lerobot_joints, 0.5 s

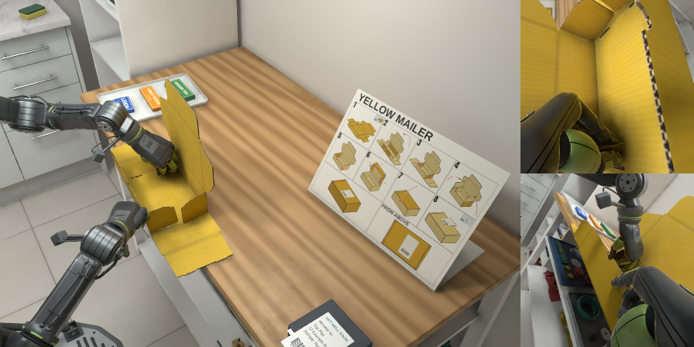R joints -14 33 -7 133 58 -55 -29, 340 -123 897, 24 31 -92, 56 73 39, 74, tips 15 -12 123, 16 110 122, 7 43 74, -9 39 65, -21 39 60. L joints 42 24 -55 101 32 -71 -15, 512 55 878, 33 27 -90, -45 89 11, 1, tips 13 -32 126, 20 -44 123, 4 -52 124, -12 -47 121, -25 -48 108. Torso joints 460. Base. Camera 150 -977 1761, 42 64 -65, 83 -55 0
{"right_j1.pos": -13.9, "right_j2.pos": 32.8, "right_j3.pos": -6.7, "right_j4.pos": 132.6, "right_j5.pos": 57.8, "right_j6.pos": -54.8, "right_j7.pos": -28.7, "right_grip.pos": 77, "right_thumb_x.pos": 15.5, "right_thumb_y.pos": -12.0, "right_thumb_z.pos": 123.1, "right_index_x.pos": 16.3, "right_index_y.pos": 110.1, "right_index_z.pos": 122.1, "right_middle_x.pos": 6.6, "right_middle_y.pos": 43.1, "right_middle_z.pos": 73.7, "right_ring_x.pos": -9.3, "right_ring_y.pos": 39.1, "right_ring_z.pos": 65.4, "right_little_x.pos": -21.4, "right_little_y.pos": 39.4, "right_little_z.pos": 59.7, "left_j1.pos": 42.2, "left_j2.pos": 23.9, "left_j3.pos": -55.0, "left_j4.pos": 100.6, "left_j5.pos": 31.5, "left_j6.pos": -70.8, "left_j7.pos": -15.0, "left_grip.pos": 1, "left_thumb_x.pos": 13.4, "left_thumb_y.pos": -31.8, "left_thumb_z.pos": 125.9, "left_index_x.pos": 20.5, "left_index_y.pos": -43.6, "left_index_z.pos": 123.3, "left_middle_x.pos": 4.2, "left_middle_y.pos": -51.7, "left_middle_z.pos": 124.3, "left_ring_x.pos": -12.4, "left_ring_y.pos": -46.7, "left_ring_z.pos": 121.5, "left_little_x.pos": -25.3, "left_little_y.pos": -48.0, "left_little_z.pos": 108.3, "t1.pos": 460.1, "forward.pos": 0.0, "left.pos": 0.0, "turn_left.pos": 0.0}

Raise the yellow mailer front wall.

{"right_j1.pos": -16.7, "right_j2.pos": 33.8, "right_j3.pos": -6.1, "right_j4.pos": 133.7, "right_j5.pos": 57.4, "right_j6.pos": -52.9, "right_j7.pos": -28.6, "right_grip.pos": 79, "right_thumb_x.pos": 15.5, "right_thumb_y.pos": -12.1, "right_thumb_z.pos": 123.3, "right_index_x.pos": 13.3, "right_index_y.pos": 113.1, "right_index_z.pos": 119.9, "right_middle_x.pos": 5.7, "right_middle_y.pos": 43.8, "right_middle_z.pos": 74.3, "right_ring_x.pos": -9.6, "right_ring_y.pos": 39.7, "right_ring_z.pos": 66.1, "right_little_x.pos": -21.0, "right_little_y.pos": 38.6, "right_little_z.pos": 58.8, "left_j1.pos": 41.3, "left_j2.pos": 23.8, "left_j3.pos": -55.8, "left_j4.pos": 98.7, "left_j5.pos": 32.0, "left_j6.pos": -69.9, "left_j7.pos": -15.5, "left_grip.pos": 0, "left_thumb_x.pos": 16.3, "left_thumb_y.pos": -51.5, "left_thumb_z.pos": 120.3, "left_index_x.pos": 20.4, "left_index_y.pos": -42.7, "left_index_z.pos": 122.6, "left_middle_x.pos": 4.6, "left_middle_y.pos": -51.8, "left_middle_z.pos": 123.8, "left_ring_x.pos": -12.1, "left_ring_y.pos": -45.7, "left_ring_z.pos": 120.8, "left_little_x.pos": -27.3, "left_little_y.pos": -49.0, "left_little_z.pos": 108.7, "t1.pos": 459.6, "forward.pos": 0.0, "left.pos": -0.1, "turn_left.pos": 0.0}
